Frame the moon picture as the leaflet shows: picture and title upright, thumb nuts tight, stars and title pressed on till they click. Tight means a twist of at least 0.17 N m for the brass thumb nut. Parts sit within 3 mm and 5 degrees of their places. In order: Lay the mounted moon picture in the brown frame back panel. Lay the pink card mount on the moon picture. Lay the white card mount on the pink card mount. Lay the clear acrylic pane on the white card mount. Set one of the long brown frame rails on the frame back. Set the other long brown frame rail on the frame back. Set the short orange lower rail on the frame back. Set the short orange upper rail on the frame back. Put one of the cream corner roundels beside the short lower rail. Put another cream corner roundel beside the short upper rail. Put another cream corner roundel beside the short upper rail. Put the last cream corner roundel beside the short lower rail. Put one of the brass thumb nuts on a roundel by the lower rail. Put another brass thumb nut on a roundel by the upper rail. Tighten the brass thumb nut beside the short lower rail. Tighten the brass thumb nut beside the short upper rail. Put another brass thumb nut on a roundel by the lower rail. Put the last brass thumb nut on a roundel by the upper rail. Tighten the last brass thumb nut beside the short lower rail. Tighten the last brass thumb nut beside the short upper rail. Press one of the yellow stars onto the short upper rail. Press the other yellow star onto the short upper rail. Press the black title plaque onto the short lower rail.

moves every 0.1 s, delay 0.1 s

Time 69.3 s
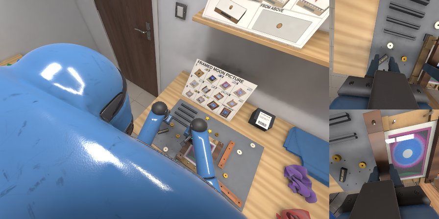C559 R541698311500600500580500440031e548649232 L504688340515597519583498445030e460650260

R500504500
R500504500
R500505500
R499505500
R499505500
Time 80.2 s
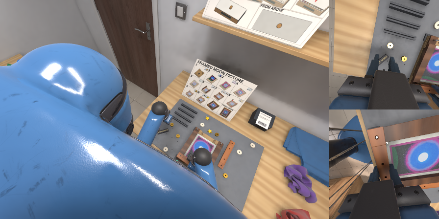C559 R541702277500600499560500580031e551652198 L504688340515597519583498445030e460650260

R500504499
R500504499
R500504500
R500505500
R500505500
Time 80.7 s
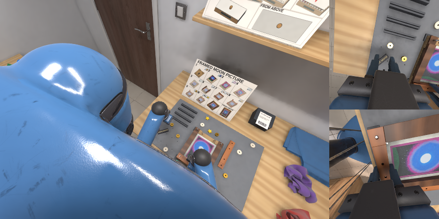C559 R541704276500600500560500580031e551652198 L504688340515597519583498445030e460650260

R500504500
R500504500
R500503500
hold
hold
R500500500
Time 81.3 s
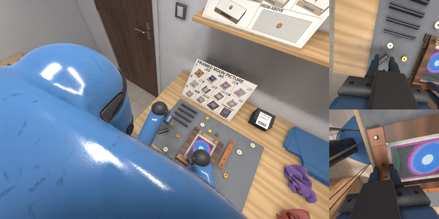C559 R541706277500600500560500580031e551652197 L504688340515597519583498445030e460650260

hold
hold
hold
R500500500500500500515
R500500500500500500510
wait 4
R500496500
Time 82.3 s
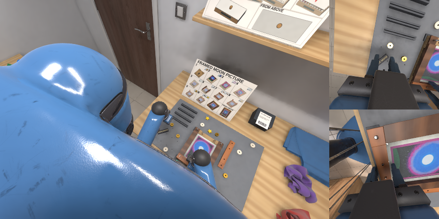C559 R541706277500600500560500580041e551652197 L504688340515597519583498445030e460650260

R500488500
R504478502501504500500
R513466505504511500500
R522458508506517501500
R530457510507523501500
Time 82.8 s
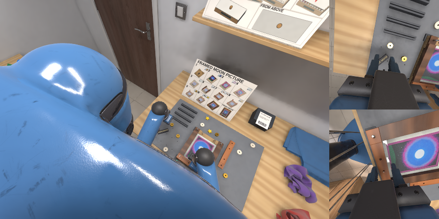C559 R544697278500600503566498575041e550652198 L504688340515597519583498445030e460650260

R536463513506528501500
R544476515504534501500
R550488516502539501500
R553496516501541502500
R553501516500541502500
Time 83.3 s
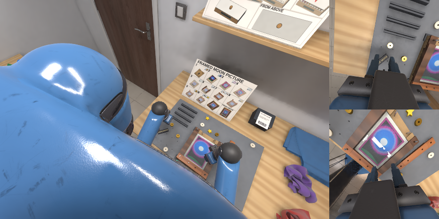C559 R565680285502599512596495527041e549653206 L504688341515597519583498445030e460650260

R553506515499541502500
R550513514498539503500
R543522512495535504500
R534527509494528504500
R524523506495519502500
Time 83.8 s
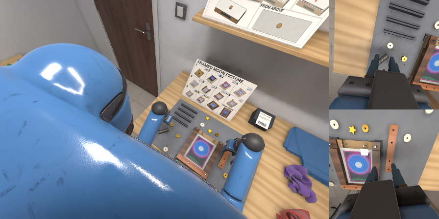C559 R592686292502600506590500456041e557651221 L504688340515597519583498445030e460650260

R514515503497511501500
R505506501498505501500
hold
hold
hold
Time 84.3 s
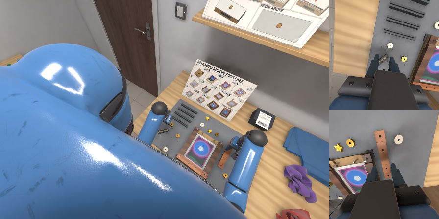C559 R599693294500600500579500439041e561650226 L504688340515597519583498445030e460650260

hold
R500507500500500500503
R501515500
R501523499
R501529499501500499500
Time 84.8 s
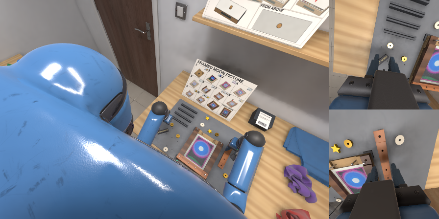C559 R599697294500600500579500439041e561650226 L504688340515597519583498445030e460650260

R501529499
R501525499
R500519500
R500513500
R500506500
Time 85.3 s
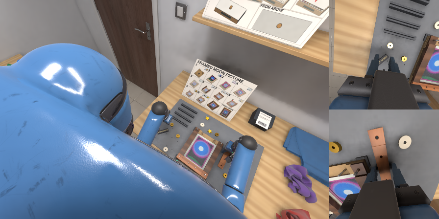C559 R600711294500600500579500439044e560650224 L504688340515597519583498445030e460650260

hold
hold
R499500500500500500460 L500500500500500500517
R500500500500500500460
R500500499500500500460
hold
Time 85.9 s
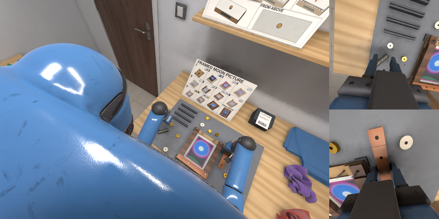C559 R600712294501600500579500439044e560651224 L504688341515597519583498445044e460650260

hold
R500499500500500500468
R500498500 L500500498
R500490501 L499502491499500501500
R498481502500497500500 L499505481497501502500
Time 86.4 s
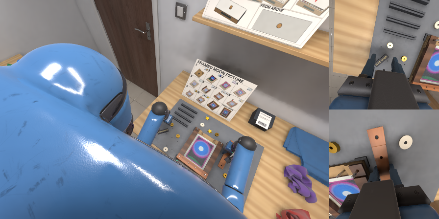C559 R600711294500600500579500439031e560651224 L504688340514597519584499445047e460650260

R493471507500488500500 L499508467495502504500
R488465512500479500500 L498511456494502505500
R485469516500474500500 L498513450493502505500
R484478517499472500500 L498515448492502506500
R484488517499472500500 L498519453493502505500
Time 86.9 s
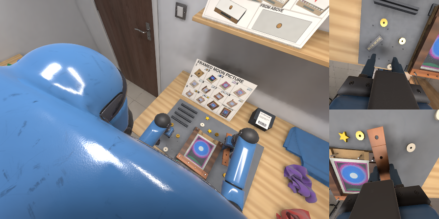C559 R594696300501600501595499468031e560650227 L504694318506599509582500442047e449647254

R484495517500471501500 L498523460494502504500
R484498517500471501500 L498520471495502503500
R484499517500472500500 L499515482496501502500
R484499517500472500500 L500508491
R484499517500471500500
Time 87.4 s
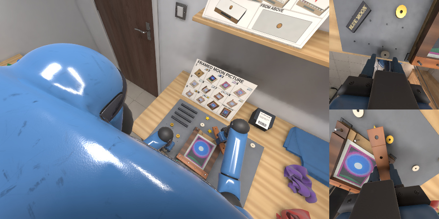C559 R585694309500600500597500523031e559648234 L503703302499600500580500440047e437643256

R484500517500471500500
R484501516500472500500
R484504516500472500500
R485507516500473501500
R489511512501480501500
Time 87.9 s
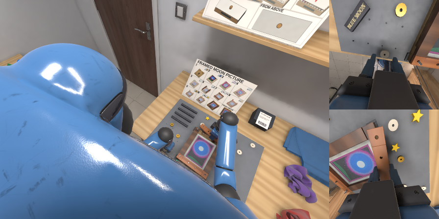C559 R577695318500600499571500570031e558646240 L503704302500600500580500440047e437643257

R494513506501489500500
R498509501
R500503500500499500500
R500500500
hold
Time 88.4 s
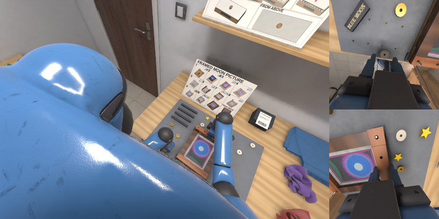C559 R574699321500600500560500580031e557645243 L503704302500600500580500440047e437643257

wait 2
R500499499
R499499498
R499501498
R500503499
R500505500
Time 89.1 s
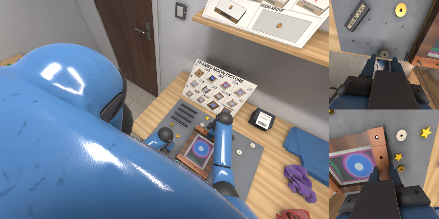C559 R574699320500600500560500580031e557645242 L503704302500600500580500440047e437643257

R500505500
R500504500
R500504500
R500504500
R500504501
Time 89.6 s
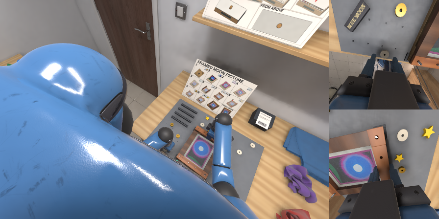C559 R574702320500600500560500580031e557645242 L503704302500600500580500440047e437643257

R501505501
R501505501
R501504501
R501504501
R501505501
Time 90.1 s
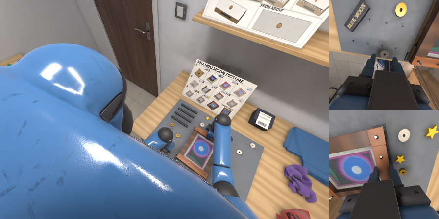C559 R574705320500600500560500580031e558645243 L503704302500600500580500440047e437643257

R500505501
R500503501
hold
R501501500
R501501500500500500500
hold
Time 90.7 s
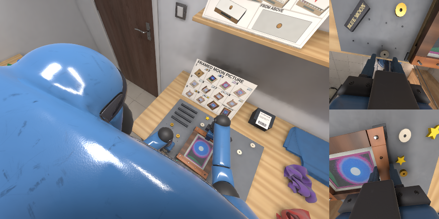C559 R574706320500600500560500580031e558645243 L503704302500600500580500440047e437643257

R501501500500500500514 L501503500
R501501500500500500510 L501508500
L501512500
L501515500
L501515499
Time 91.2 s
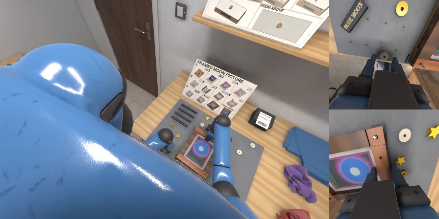C559 R574707320499600500560501580045e557645242 L503708302500600500580500440047e437643257

L500512499
L500508500
hold
hold
hold
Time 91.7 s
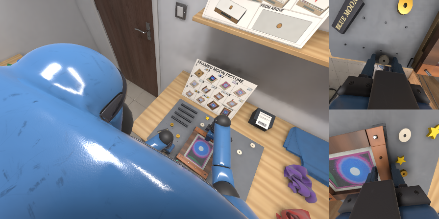C559 R574707320499600500560500580041e558645242 L503712301500600500580500440047e437644258

hold
hold
R500500500500500500506 L500500500500500500460
L500500500500500500460
L500500500500500500460
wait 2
L500500500500500500467
hold
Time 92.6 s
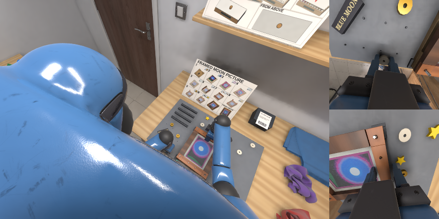C559 R574707320499600500560501580047e557645242 L503712301500600500580500440028e437644257

hold
R500495500 L500495500
R500488500 L500488499
R499479503 L505481497
R497469508 L512474492
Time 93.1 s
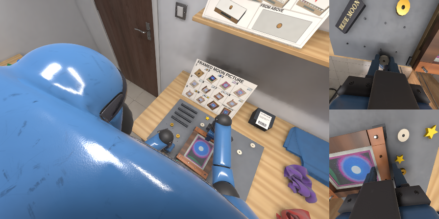C559 R574703320499600500560501580047e557645242 L503709301500600500580500440028e437644257

R495466518 L522473487
R494471529 L532478482
R492485537 L536483480
R491501541500500499500 L534487481
R492515535 L526494485
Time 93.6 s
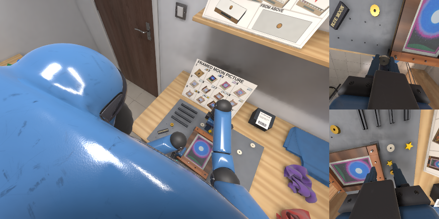C559 R571691335500600500560500580047e558639254 L518697293500600500580500440028e440647271

R494527523 L515503491
R496530513 L506507496
R498523507 L501504498
R499513504 L500501499
hold
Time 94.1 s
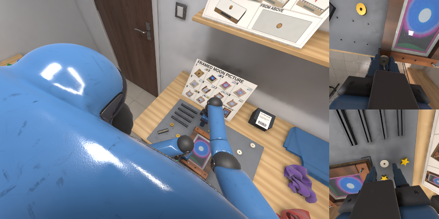C559 R569703345500600500560500580047e558630267 L524698289500600500580500440028e446649275

hold
hold
hold
L501500500
L502500500
L502502499
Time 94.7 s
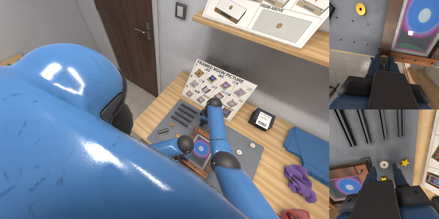C559 R569703345500600500560500580047e558629267 L524698289500600500580500440028e446650275

L501504499
L500505500
L499505500
L499505500
L500505500
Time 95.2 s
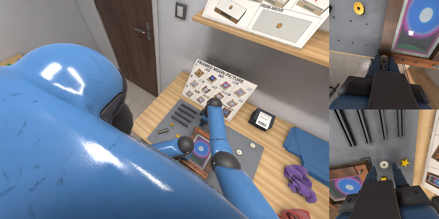C559 R569704345500600500560500580047e558629267 L525700289500600500580500440028e446650275

L500505500
L500505500
L500505500
L500505500
R500500500
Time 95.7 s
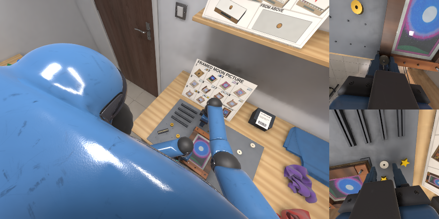C559 R569704345500600500560500580047e558629267 L525703289500600500580500440028e446649275

hold
hold
R501505499 L500501500500500500514
R501511499 L500501500500500500510
R501514499
R501515500
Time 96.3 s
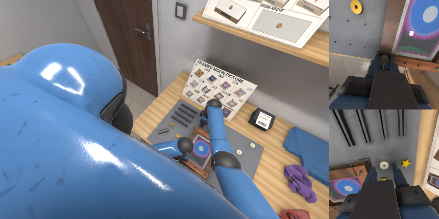C559 R569706345500600500560500580047e558629268 L525704289500600500580500440028e446649275

R501514500
R500510500
R500505500
hold
hold
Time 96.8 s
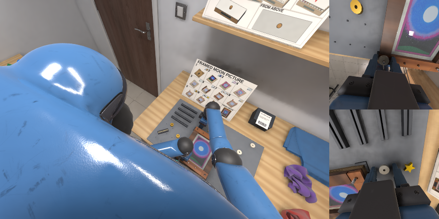C559 R569712344500600500560500580047e558626270 L525704289500600500580500440038e446649275

R500500499500500500460
R500500500500500500460
R500500500500500500460
hold
R500500500500500500466
hold
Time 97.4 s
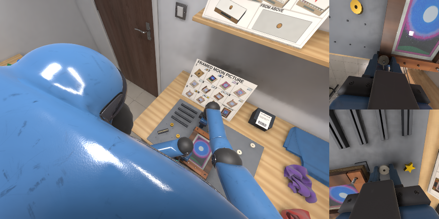C559 R569712344500600500560500580029e558627270 L525704289500600500580500440038e446649275

R500498500 L500499500
R500491499 L500491500501500500500
R498483498 L498482504501498499500
R492474492 L492476517503491497500
R485468484 L486475532505483495500
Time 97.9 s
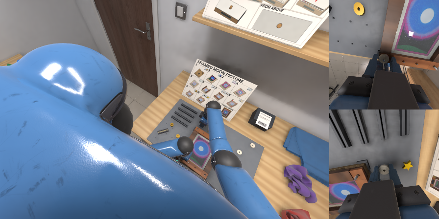C559 R569709344500600500560500580028e558629267 L524700290501600501581500441038e446649275

R478471477 L482480543506477493500
R474479474 L479485549507474492500
R481493481 L479488549506474492500
R491505490 L482490545506476492500
R497507497 L486493535505482494500
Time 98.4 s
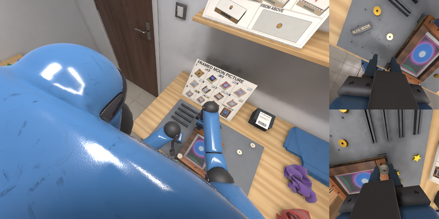C559 R559696334501600501560499580028e553639254 L515690313511599512597492478038e444647262

L491496524503488496500
L496498512502494498500
L498499504
hold
hold
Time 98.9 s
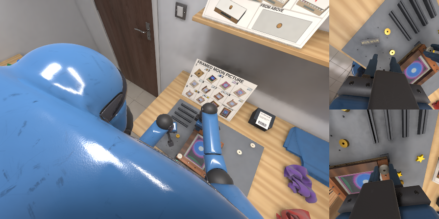C559 R558698333500600500560500580028e552640253 L510688323515597519599486497038e447647255

hold
hold
hold
R498500499500500501500
R497501499
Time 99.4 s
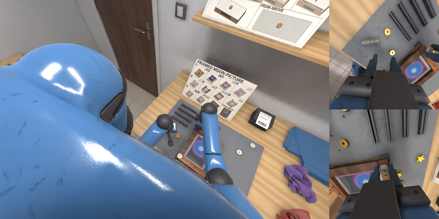C559 R558698333500600500560500580028e552640253 L510688323515597520599486497038e447647256

R498503499
R500504500
R500505500
R500505500
R500505500
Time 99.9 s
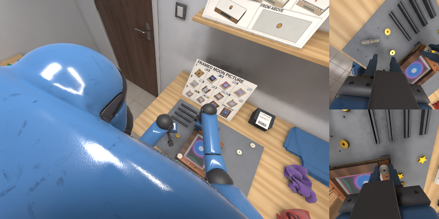C559 R557700333499600500560500580028e552640253 L510688324515597520599486497038e447647256

R500505500
R500505500
R500505499
R500505500
R500504500
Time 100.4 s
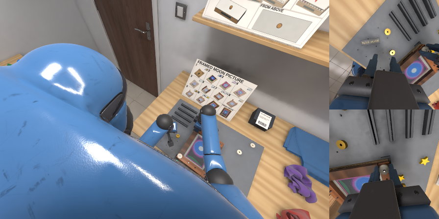C559 R557703333499600500560500580028e552640253 L510688324515597520599486497038e447647256

hold
hold
R500501499499500500515
R500501499499500500510
hold
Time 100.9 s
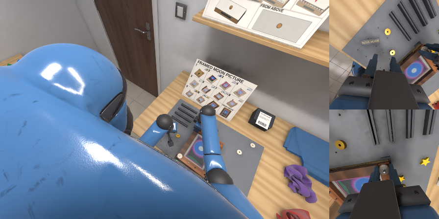C559 R557704333500600500560500580028e552640253 L510688324515597520599486497038e447647256

hold
hold
hold
R501495500
R502487499
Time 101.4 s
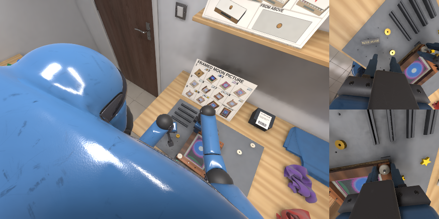C559 R557704333500600499560501580038e552640253 L510688324515597520599486497038e447647256

R511483494
R527485485
R540490477
R546494474
R548497473
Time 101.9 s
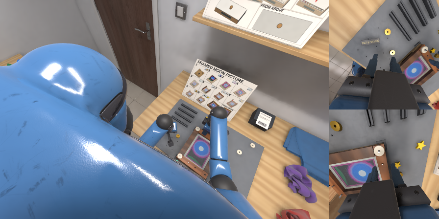C559 R570697325499600500560501580038e556643248 L510688323515597520599486497038e447647256

R548499473
R547500473
R547500473
R547502473
R548505474
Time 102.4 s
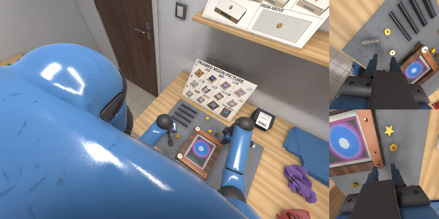C559 R597696310499600500560501580038e563646239 L510688323515597520599486497038e447647256

R546510475
R541514476
R533514481
R523511487
R513506493
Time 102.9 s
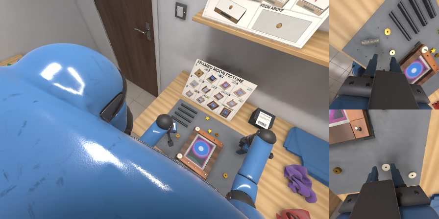C559 R618703298499600500560501580038e570646235 L510688324515597520599486497038e447647256

R505502497
hold
hold
hold
hold
R500505500501500500509
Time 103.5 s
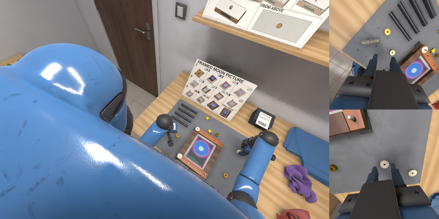C559 R621704297500600499560501580038e571646234 L510688324515597520599486497038e447647256

R501511501
R501514500
R501515500500500499500
R500513500
R500510500
